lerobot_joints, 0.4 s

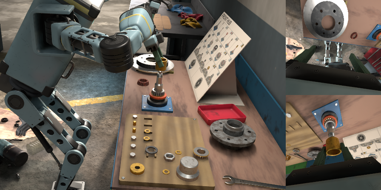R joints 120 51 -76 132 -107 99 85, 467 -213 180, 46 -6 -89, 14 99 0, 44. L joints 138 57 -95 110 -56 92 -123, 420 227 209, -23 -27 -94, 5 -96 27, 110. Torso joints 380. Base. Camera 346 -1474 654, 4 89 -45, 100 -1 7
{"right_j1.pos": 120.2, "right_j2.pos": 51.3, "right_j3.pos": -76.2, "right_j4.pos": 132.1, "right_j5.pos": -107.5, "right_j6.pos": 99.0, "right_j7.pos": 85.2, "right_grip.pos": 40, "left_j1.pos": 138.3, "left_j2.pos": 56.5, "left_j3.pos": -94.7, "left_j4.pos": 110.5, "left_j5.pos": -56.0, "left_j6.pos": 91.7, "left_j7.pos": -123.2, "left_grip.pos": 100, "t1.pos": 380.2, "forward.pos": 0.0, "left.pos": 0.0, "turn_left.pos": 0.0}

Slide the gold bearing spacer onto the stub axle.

{"right_j1.pos": 116.2, "right_j2.pos": 51.9, "right_j3.pos": -78.5, "right_j4.pos": 133.5, "right_j5.pos": -112.7, "right_j6.pos": 96.9, "right_j7.pos": 86.2, "right_grip.pos": 31, "left_j1.pos": 138.3, "left_j2.pos": 56.6, "left_j3.pos": -94.7, "left_j4.pos": 110.5, "left_j5.pos": -56.0, "left_j6.pos": 91.6, "left_j7.pos": -123.2, "left_grip.pos": 100, "t1.pos": 380.2, "forward.pos": 0.0, "left.pos": -0.1, "turn_left.pos": 0.0}
